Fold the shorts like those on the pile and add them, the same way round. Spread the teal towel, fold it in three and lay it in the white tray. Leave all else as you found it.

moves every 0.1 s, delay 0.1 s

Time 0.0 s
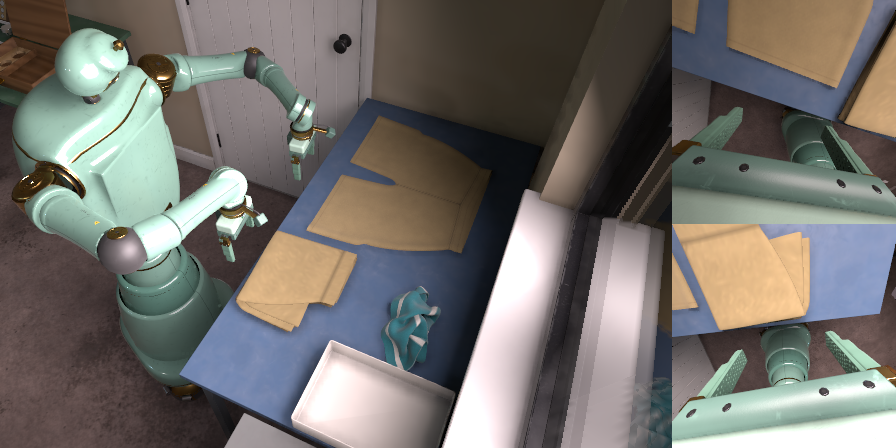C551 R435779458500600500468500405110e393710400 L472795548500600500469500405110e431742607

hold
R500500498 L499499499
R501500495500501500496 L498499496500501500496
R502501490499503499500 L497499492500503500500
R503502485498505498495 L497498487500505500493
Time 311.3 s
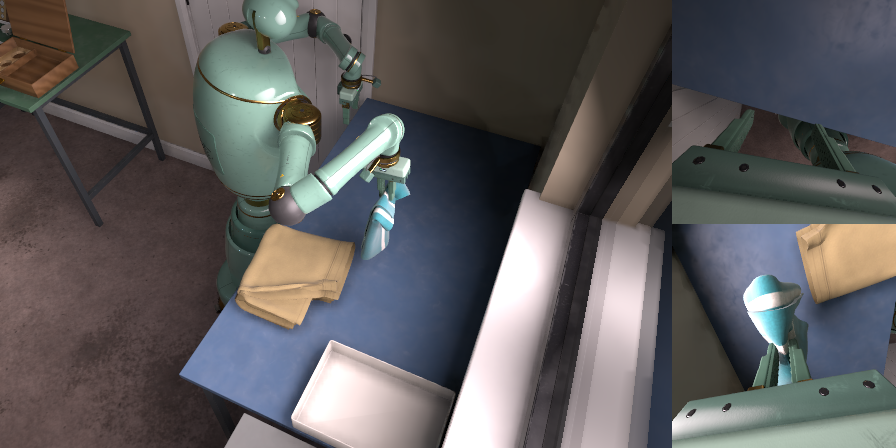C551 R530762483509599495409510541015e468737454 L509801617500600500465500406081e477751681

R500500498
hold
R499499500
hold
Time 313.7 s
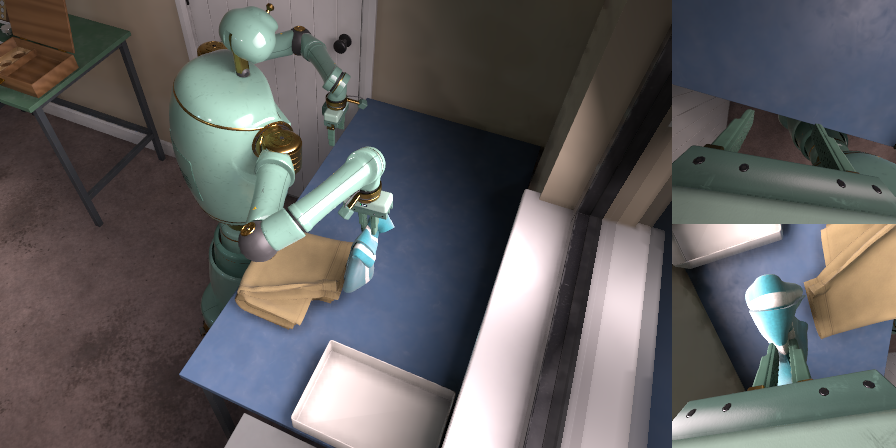C551 R518762454509599495409510541015e454736426 L497801589500600500465500406081e465751654

B495496501
B494496500
B494495500
B493495500
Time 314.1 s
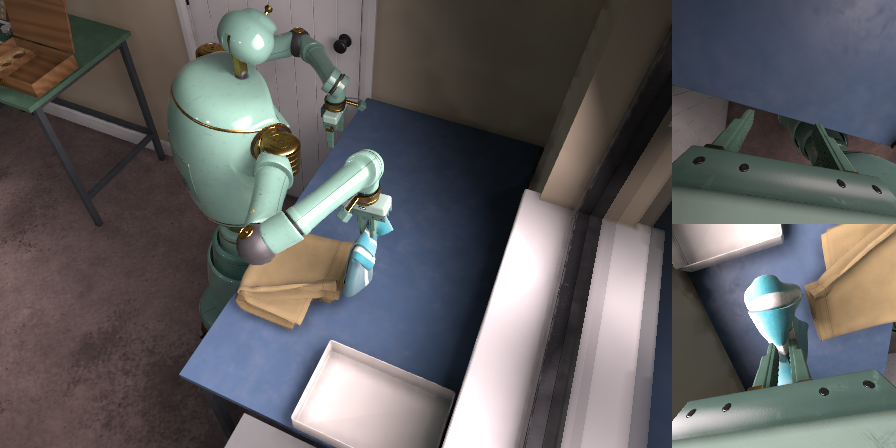C551 R517762452509599495409510541015e453736424 L496801587500600500465500406081e464752651

B492495500
B492494500
B492494500
B492494500
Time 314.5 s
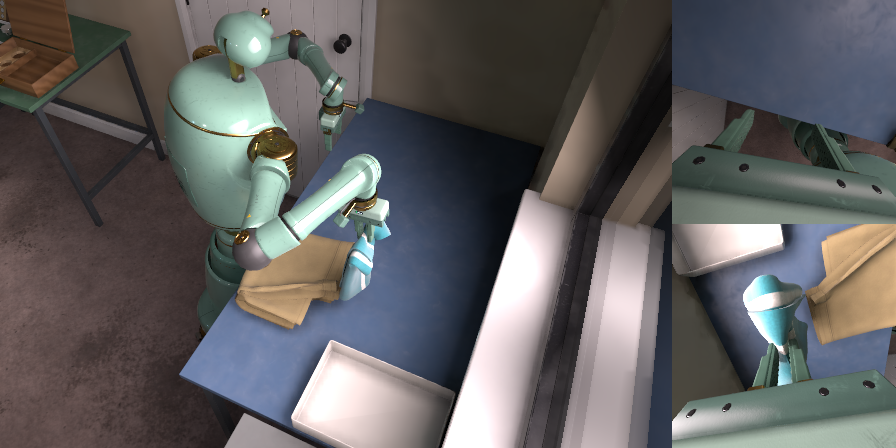C551 R515762448509599495409510541015e451736420 L494801583500600500465500406081e462752647

B492493500
B491493500
B491494500
B492494500
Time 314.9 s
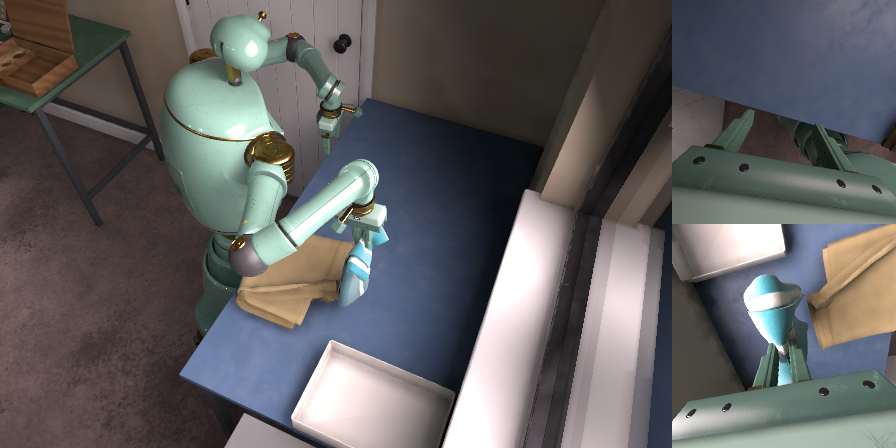C551 R514762444509599495409510541015e450736416 L493801579500600500465500406081e460752643

B492494500
B492494500
B492494500
B492494500
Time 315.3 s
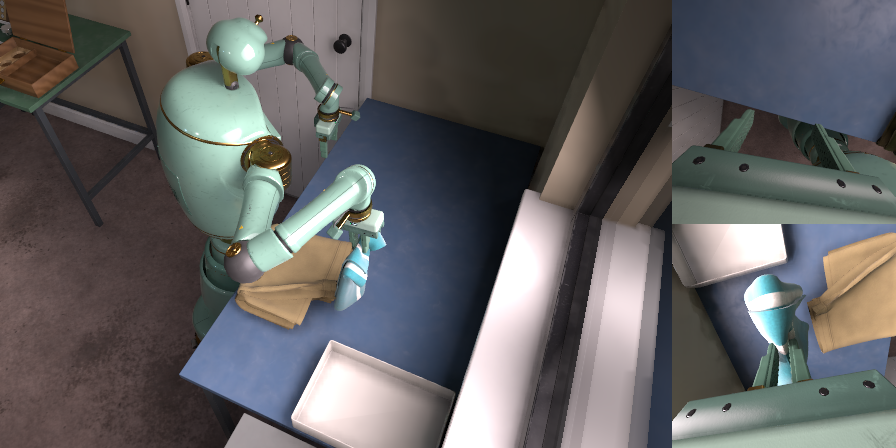C551 R512762440509599495409510541015e448736412 L491801575500600500465500406081e459752639

B493495500
B494496500
B494496500
B495496500
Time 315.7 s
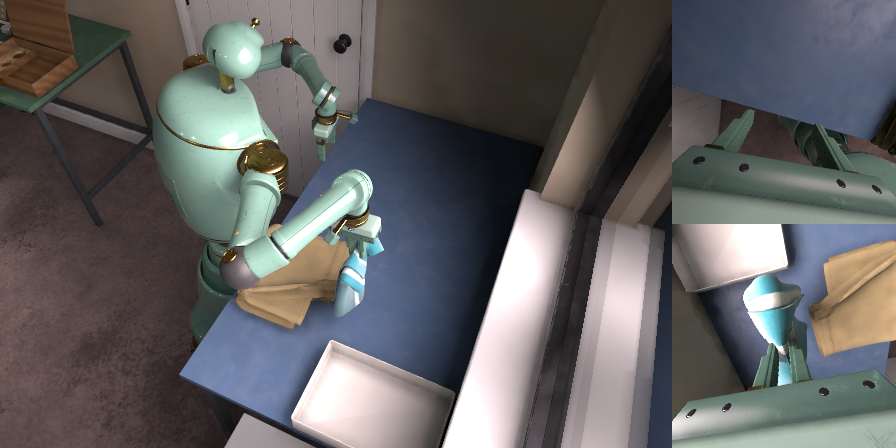C551 R510762436509599495409510541015e446736408 L489801571500600500465500406081e457752636

B496497500
B496497500
B497498500
B498499500
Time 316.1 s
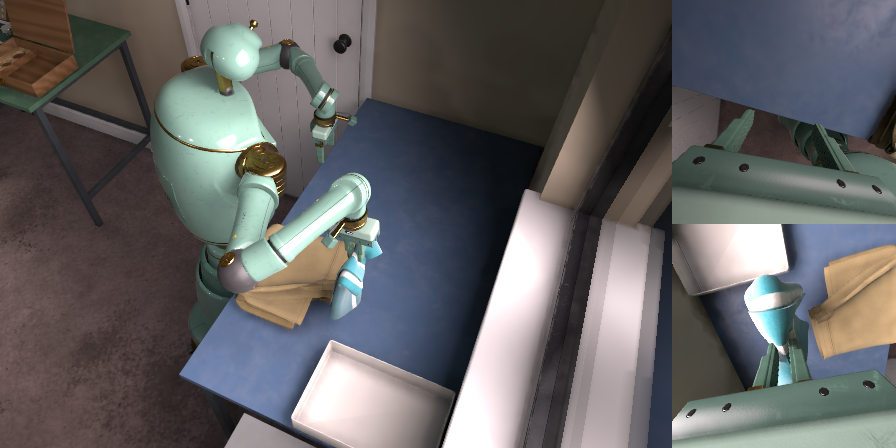C551 R509762434509599495409510541015e445736406 L488801569500600500465500406081e456752633

hold
hold
hold
B500499500
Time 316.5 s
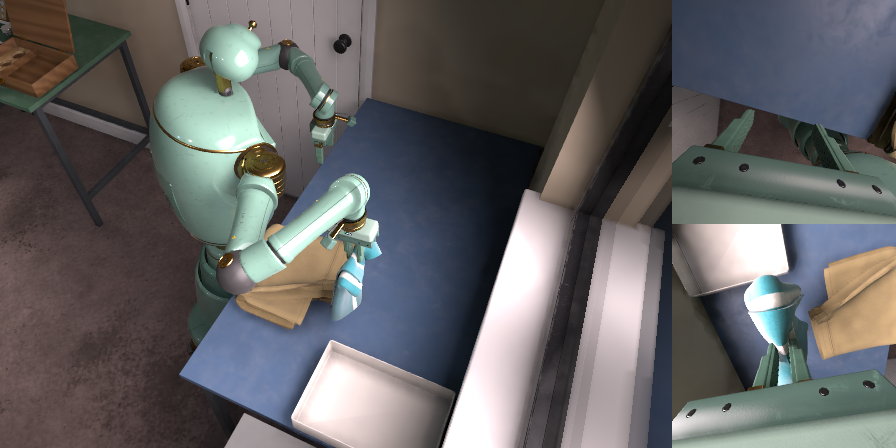C551 R509762433509599495409510541015e445736405 L488801568500600500465500406081e456752633

hold
B499499500
B498499500
B498499500
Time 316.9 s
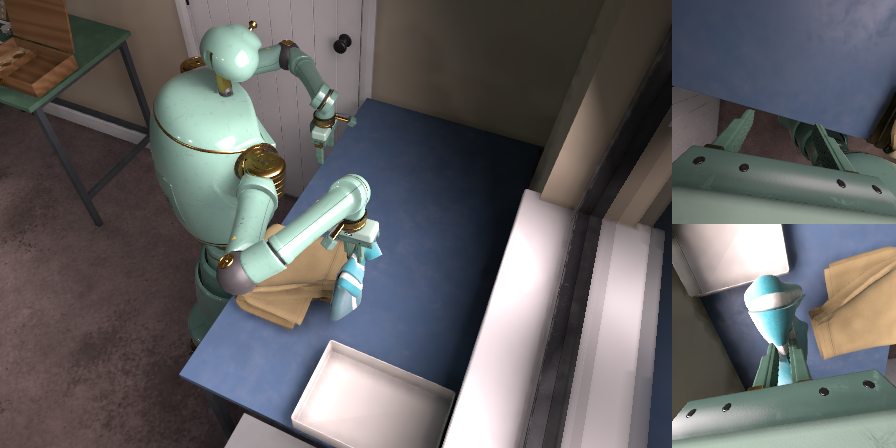C551 R509762433509599495409510541015e445736405 L488801568500600500465500406081e456752632

B498498500
B498498500
B498498500
B497498500
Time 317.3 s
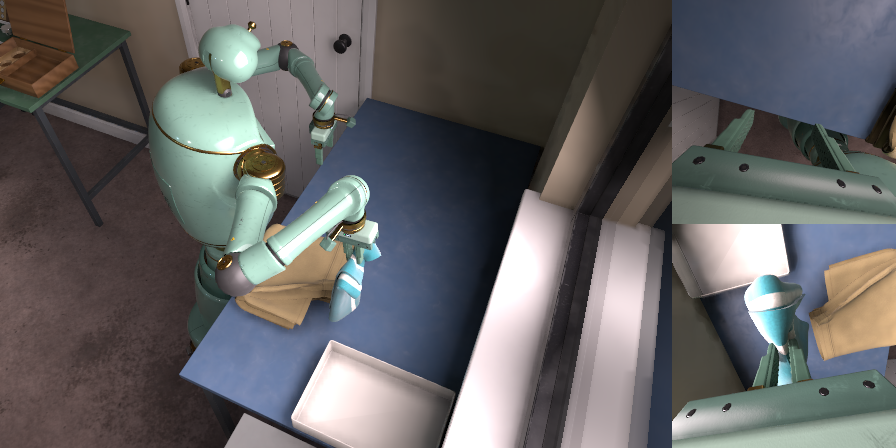C551 R509762432509599495409510541015e444736404 L488801567500600500465500406081e455752631

B497498501
B497498500
B496498500
B496497500
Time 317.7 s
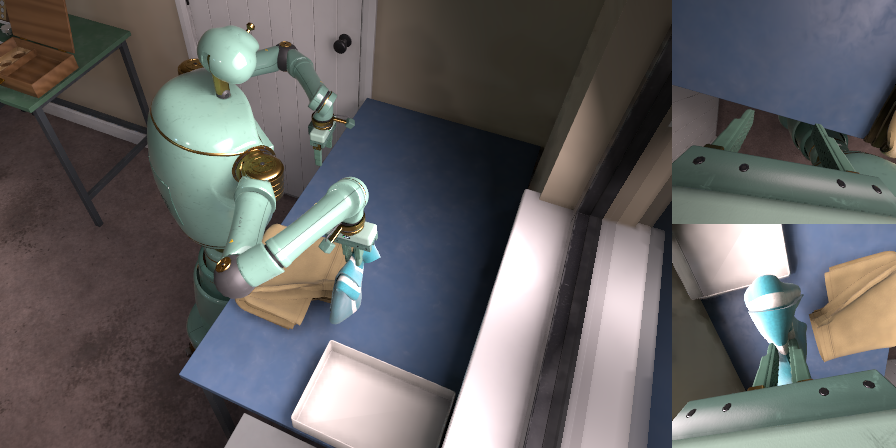C551 R508762431509599495409510541015e444736403 L487801566500600500466500406081e455752630

B496497500
B496497500
B496497500
B496497500
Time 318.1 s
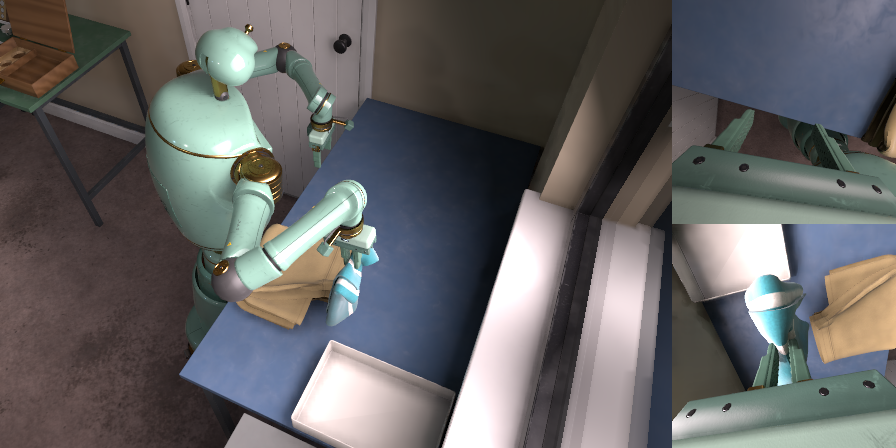C551 R507762429509599495409510541015e443736401 L486801564500600500466500406081e454752628

B496497500
B496497500
B496497500
B496497500
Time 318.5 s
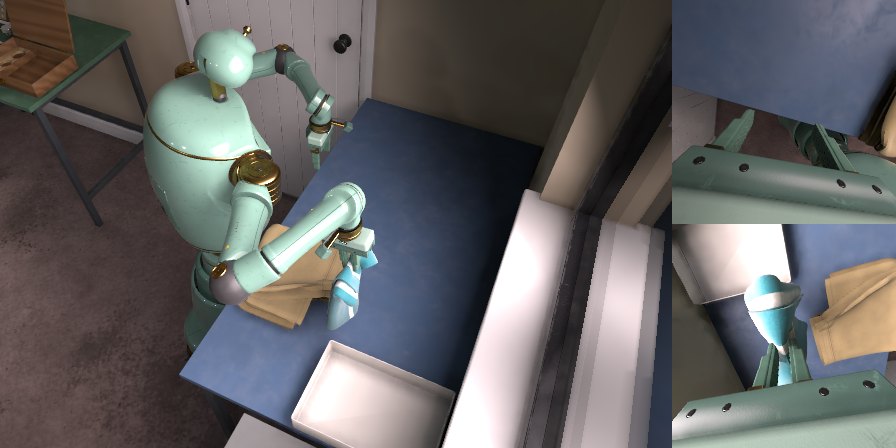C551 R506762427509599495409510541015e442736399 L485801562500600500466500406081e453752626

B496497500
B495497500
B495497500
B496496500
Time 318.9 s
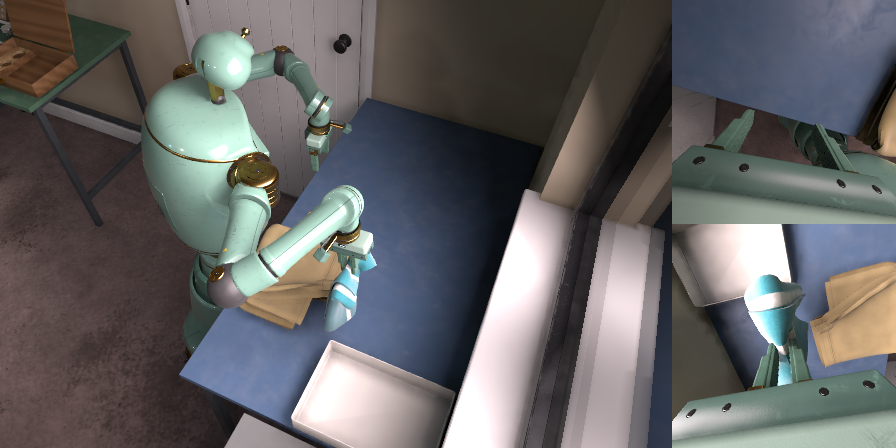C551 R505762425509599495409510541015e441736397 L484801560500600500466500406081e452752624

B496496500
B496497500
B496497500
B496497500
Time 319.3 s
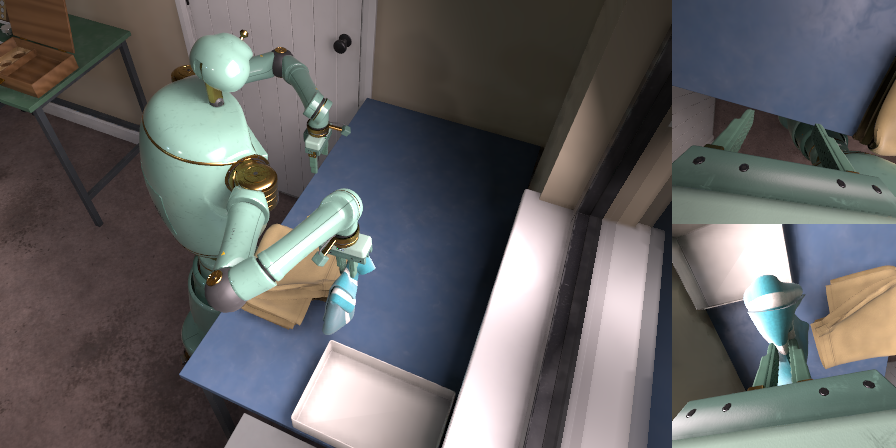C551 R504762422509599495409510541015e440736394 L483801557500600500466500406081e451752622

B496497500
B496498500
B497498500
B497497500
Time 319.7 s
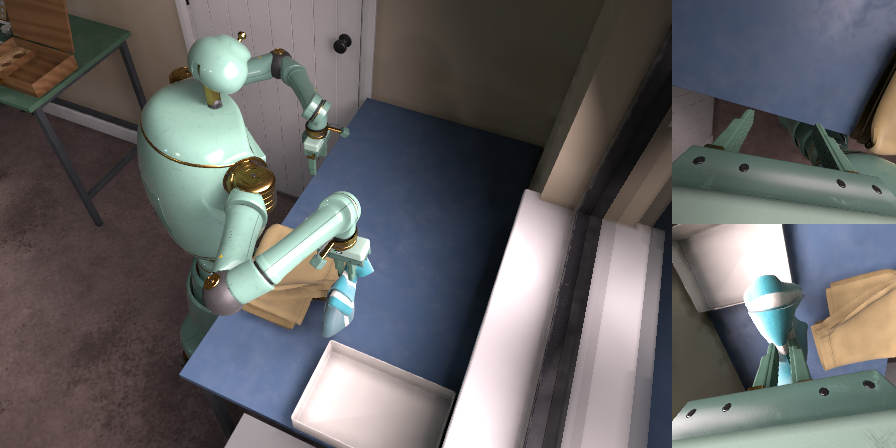C551 R503762420509599495409510541015e439736393 L482801555500600500466500406081e450752620

B497497500
B497498500
B497498500
hold
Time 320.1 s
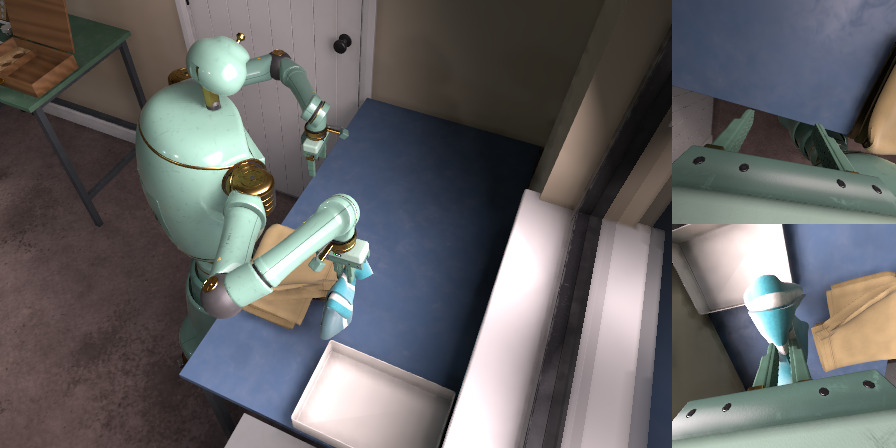C551 R503762419509599495409510541015e439736391 L482801554500600500466500406081e449752618

B498499500
B498499500
B498499500
hold
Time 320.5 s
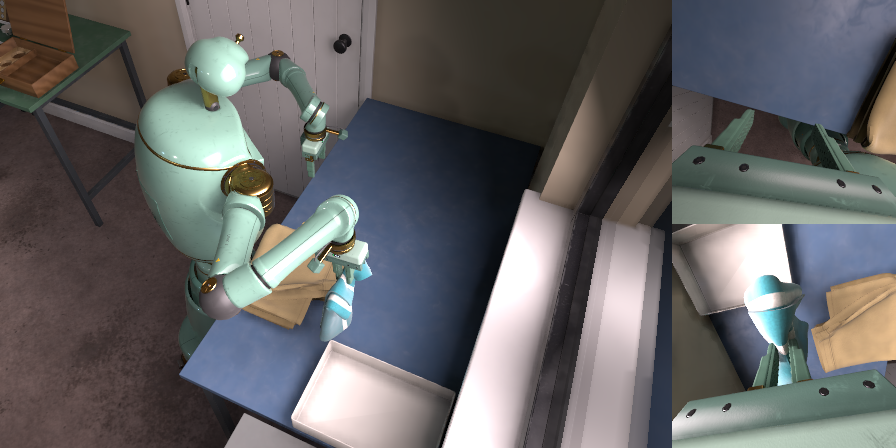C551 R502762418509599495409510541015e438736390 L481801553500600500466500406081e449752617

B499499500
hold
hold
hold
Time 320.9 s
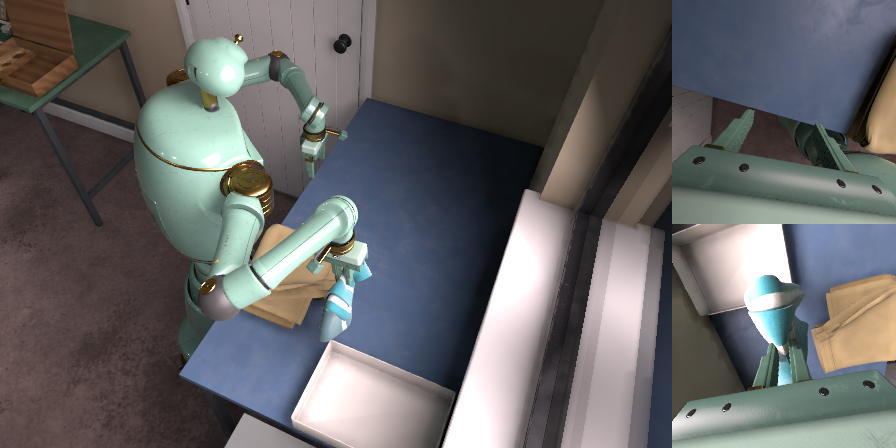C551 R502762418509599495409510541015e438736389 L481801552500600500466500406081e449752617

B499499500
B498498500
B497498500
B496498500
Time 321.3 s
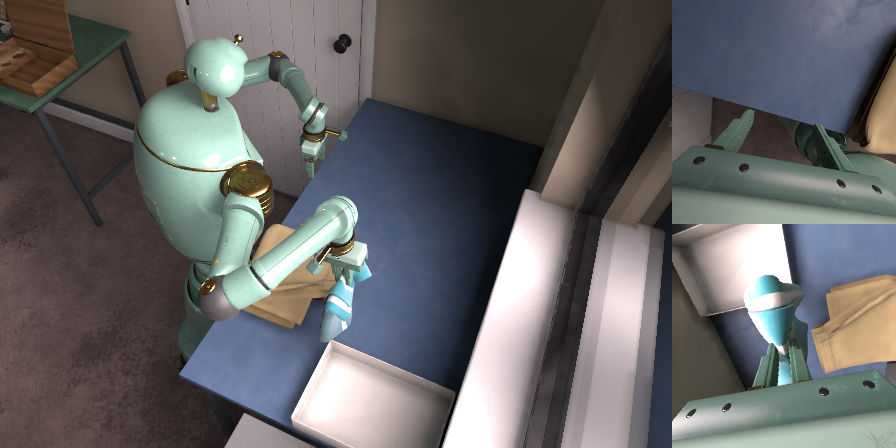C551 R502762417509599495409510541015e438736389 L481801552500600500466500406081e449752616

B496497500
B495496500
B494495500
B493495500
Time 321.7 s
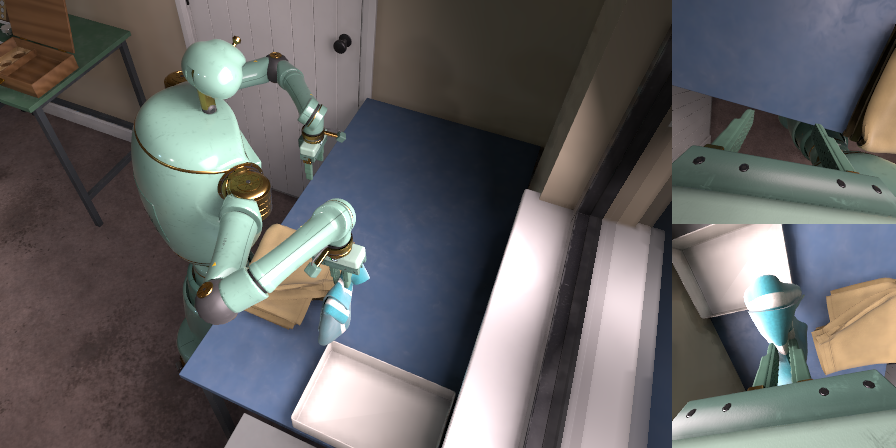C551 R501762415509599495409510541015e437736387 L480801550500600500466500406081e448752614

B492495500
B492494501
B492493501
B492494500
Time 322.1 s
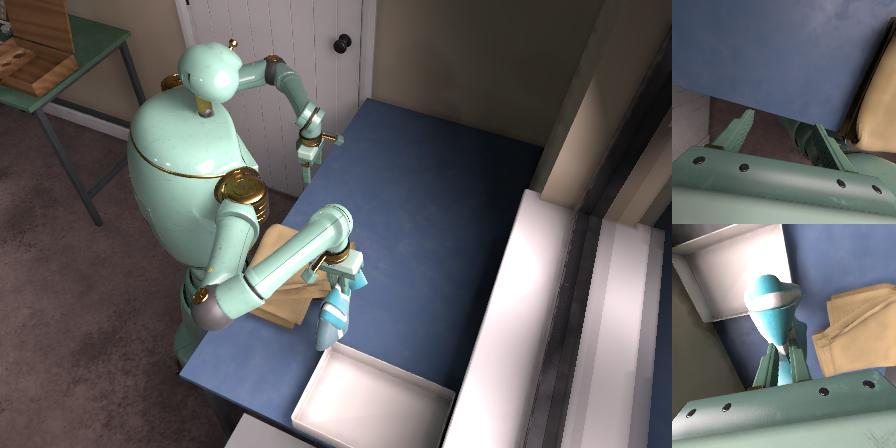C551 R499762411509599495409510541015e435736383 L478801546500600500466500406081e446752611

B492494500
B491494500
B491494500
B492494500
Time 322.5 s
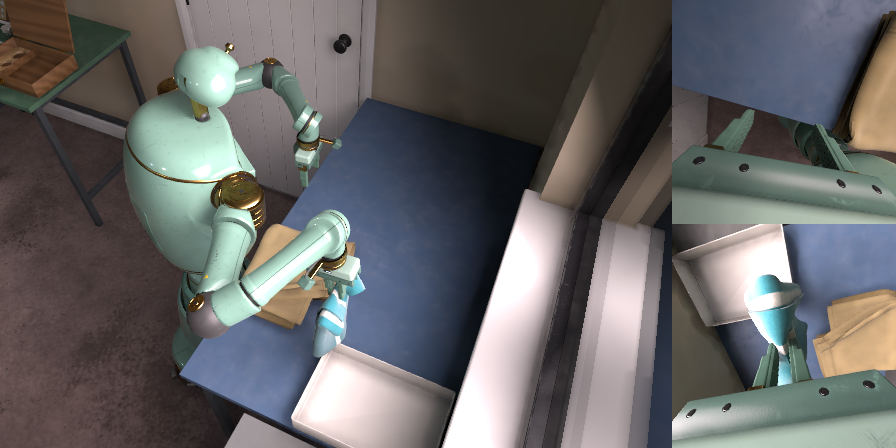C551 R498762407509599495409510541015e434736379 L476801542500600500466500406081e444752606

B493494500
B493495500
B493495500
B494495500
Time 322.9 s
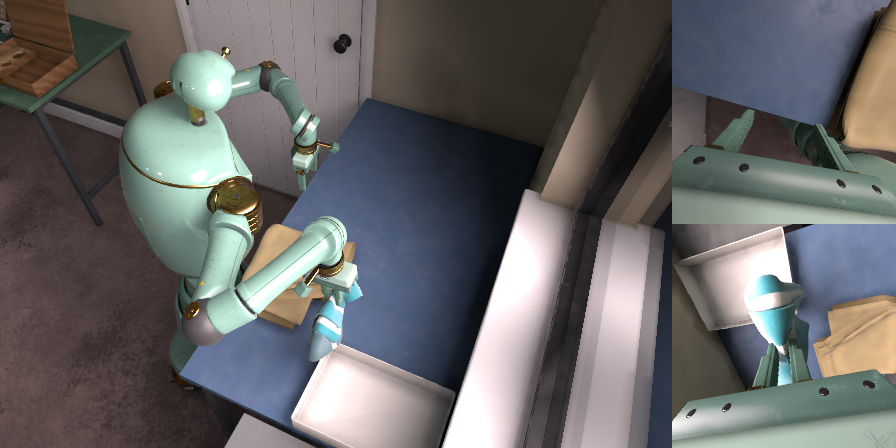C551 R496762403509599495409510541015e432736375 L475801538500600500466500406081e442752603

B495496500
B496497500
B497498500
hold
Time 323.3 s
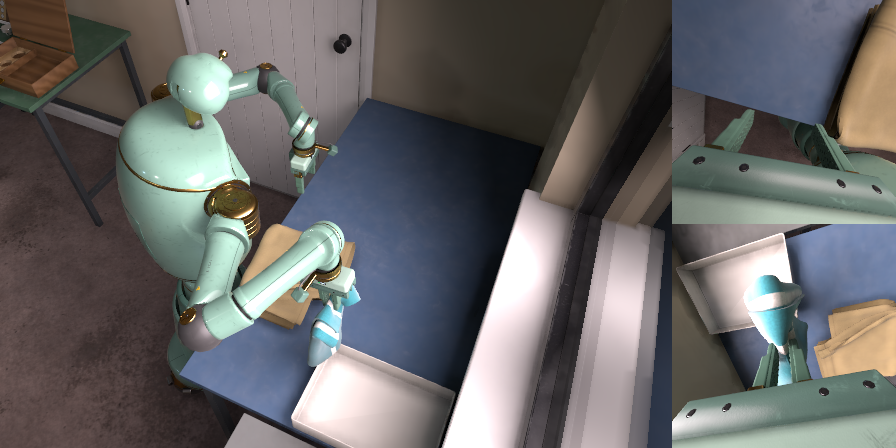C551 R495762401509599495409510541015e431736373 L474801536500600500466500406081e441752600

hold
B499499500
B497498500
B496497500
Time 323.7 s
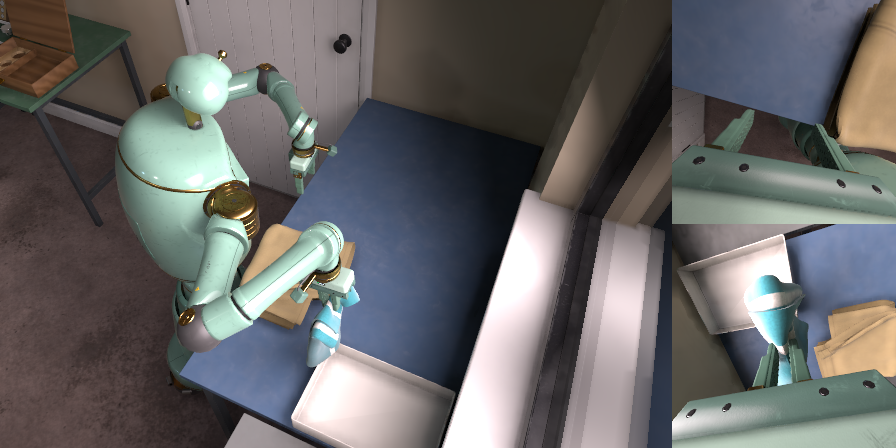C551 R495762400509599495409510541015e431736372 L473801535500600500466500406081e441752599

L499499499
hold
hold
hold
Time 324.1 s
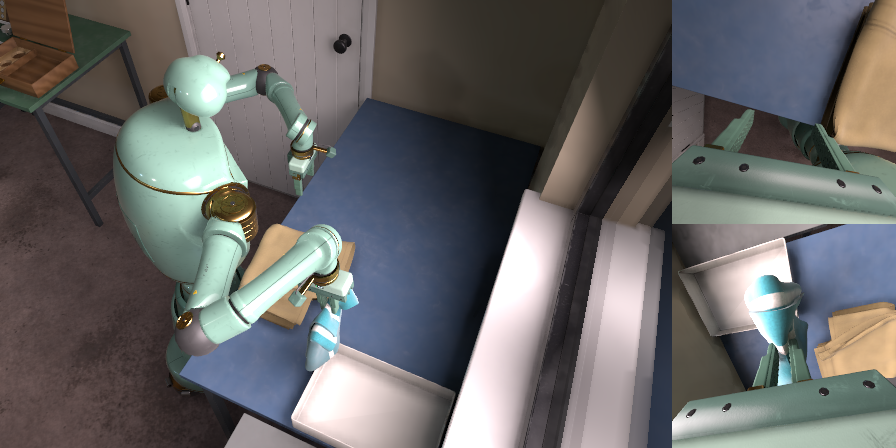C551 R494762399509599496409510541015e430736371 L473801534500600500466500406081e441751598

B499499500
hold
B498499500
B498499500
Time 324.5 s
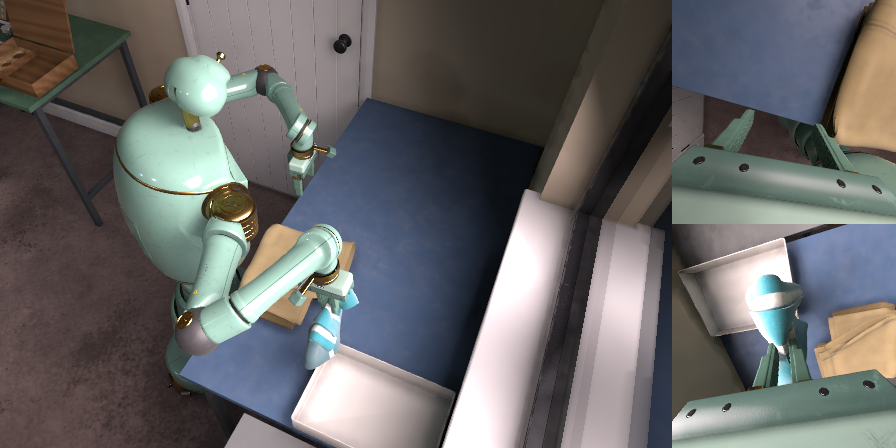C551 R494762398509599495409510541015e430736370 L473801533500600500466500406081e440751598

B498498500
B497498500
B497498500
B497498500
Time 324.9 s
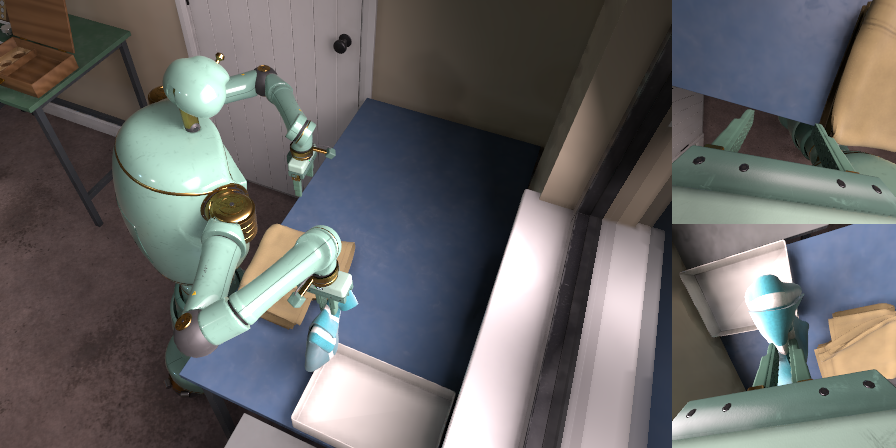C551 R493762398509599495409510541015e429736369 L472801532500600500466500406081e440751597

B497498500
B497498500
B497497500
B496497500
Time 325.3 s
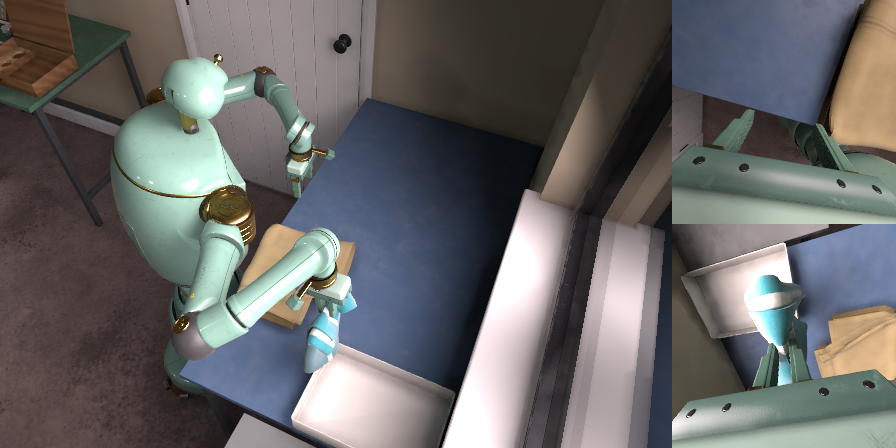C551 R493762396509599495409510541015e429736368 L471801531500600500466500406081e439751595

B496497500
B496497500
B496497500
B496497500
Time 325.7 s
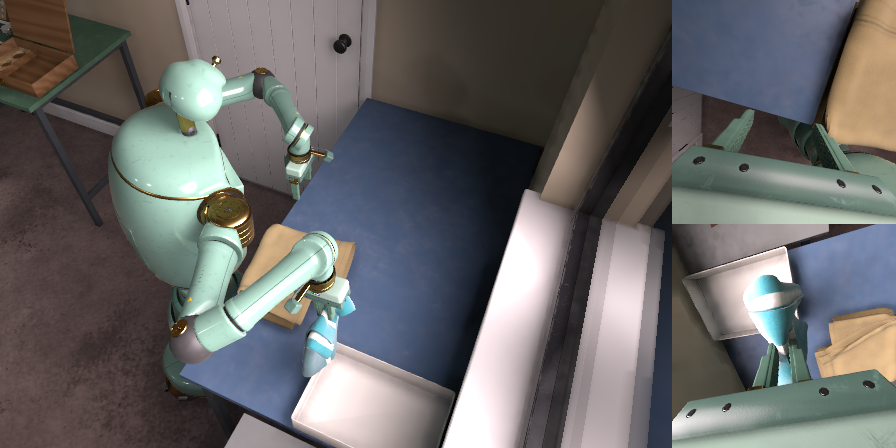C551 R492762394509599495409510541015e428736366 L471801529500600500466500406081e438751593

B496497500
B495497500
B495497500
B496497500
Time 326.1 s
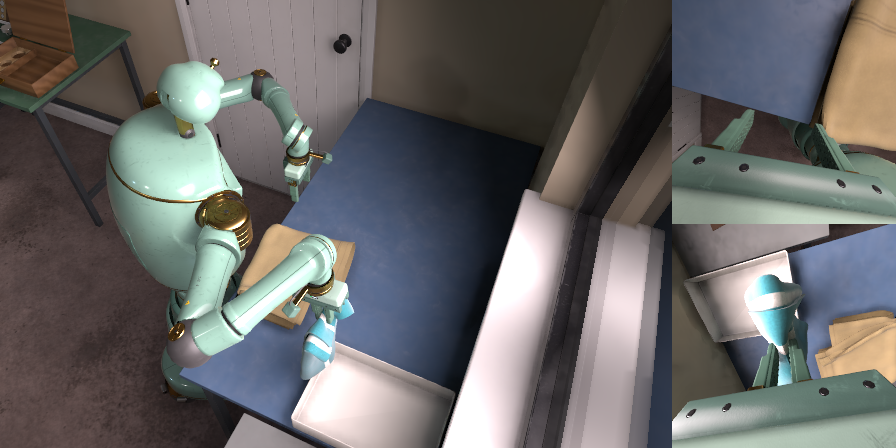C551 R491762392509599495409510541015e427736364 L470801527500600500466500406081e437751591

B496496500
B496496500
B496497500
B495497500
